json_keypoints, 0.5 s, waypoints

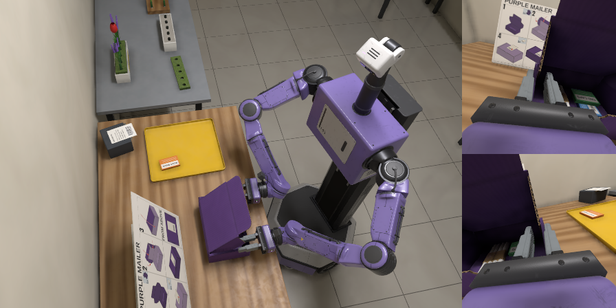R 545 -43 878, 95 -30 -3, -30 -95 0, 24. L 597 171 877, 98 -20 -4, -20 -98 0, 24. Base. Camera 920 613 2274, -28 -49 -83, -90 43 5
{"right": {"points": [430.9, -7.0, 881.7, 551.9, -21.9, 877.7, 538.7, -63.9, 877.6]}, "left": {"points": [479.9, 195.0, 881.8, 592.9, 149.5, 877.1, 601.7, 192.5, 877.0]}, "base": [0.0, 0.0, 0.000]}

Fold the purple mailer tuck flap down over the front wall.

{"right": {"points": [382.8, -35.6, 904.7, 504.1, -34.1, 891.9, 496.6, -77.4, 890.6]}, "left": {"points": [433.2, 192.2, 919.5, 545.4, 152.6, 900.8, 550.4, 172.0, 900.7]}, "base": [0.9, 0.0, -0.001]}
